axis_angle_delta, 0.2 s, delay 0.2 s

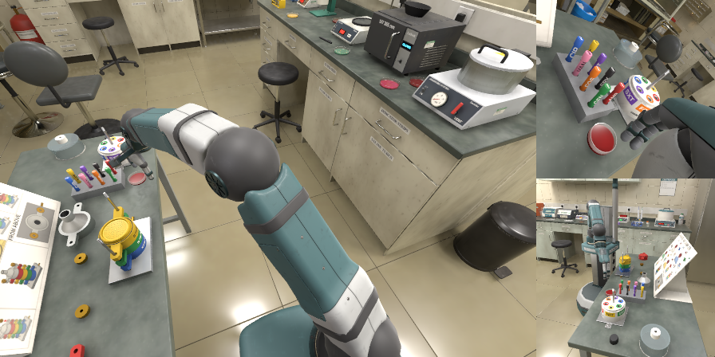R 598 448 890, 0 0 -100, 78 62 0, 68, tips 15 6 125, 21 88 126, 4 89 125. Base. Head -10 48. Camera 18 160 1427, 66 -12 -74, -17 -98 0

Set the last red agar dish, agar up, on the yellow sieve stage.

position: 4.4 5.1 -3.2; rotation: 0.36 -0.39 0.85 1.0; gripper: 6.8; thumb: 0.0 0.0 0.0; index: 0.0 0.0 0.0; middle: 0.0 0.0 0.0
base: 0.0 0.0 0.0
